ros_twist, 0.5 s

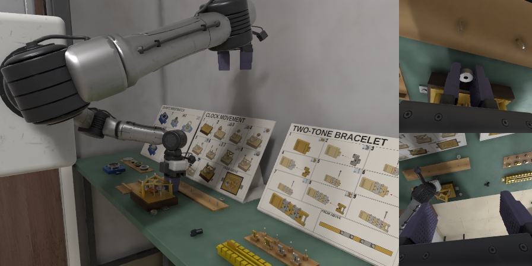R 607 22 452, 0 0 -100, 0 -100 0, 94. L 480 227 28, -12 -1 -99, 9 -100 0, 18. Base. Camera -39 -776 424, 53 83 -17, 84 -54 -2

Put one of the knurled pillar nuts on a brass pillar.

right_twist: {linear: {x: 0.000, y: 0.000, z: 0.000}, angular: {x: 0.00, y: 0.00, z: 0.00}}
right_gripper: {position: 0.094}
left_twist: {linear: {x: -0.018, y: 0.009, z: 0.094}, angular: {x: 0.00, y: 0.00, z: 0.70}}
left_gripper: {position: 0.000}
cmd_vel: {linear: {x: 0.000, y: 0.000}, angular: {z: 0.000}}
